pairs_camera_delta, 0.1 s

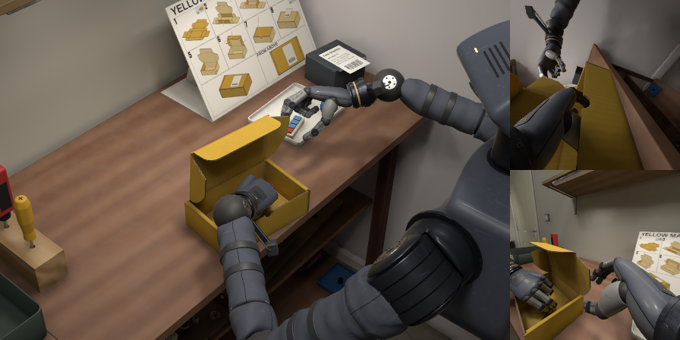R 93 -94 1805, -60 80 8, -80 -60 1, 39, tips 15 19 124, 24 73 125, 6 74 125, -10 40 66, -21 39 60. L -3 87 1776, -22 30 93, -69 63 -36, 56, tips -2 -4 122, 23 -75 125, 6 -75 125, -10 -40 66, -21 -39 59. Base. Camera 1227, 1 -76 -64

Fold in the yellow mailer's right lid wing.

R: position x=-2 y=+0 z=+2 rotation rx=-0.1 ry=+0.1 rz=-0.1 grip=-1 thumb thumb_x=+0 thumb_y=-1 thumb_z=+0 middle middle_x=+0 middle_y=-1 middle_z=+0 ring ring_x=+0 ring_y=+0 ring_z=+0 little little_x=-1 little_y=+0 little_z=+0 | L: position x=-2 y=+15 z=+9 rotation rx=-0.6 ry=+1.3 rz=-1.6 grip=+5 thumb thumb_x=+27 thumb_y=+4 thumb_z=+2 index index_x=+0 index_y=+0 index_z=+0 middle middle_x=+0 middle_y=+1 middle_z=+0 ring ring_x=+0 ring_y=+0 ring_z=+0 little little_x=+0 little_y=+0 little_z=+0 | base forward=+0 left=+0 turn_left=+0.0
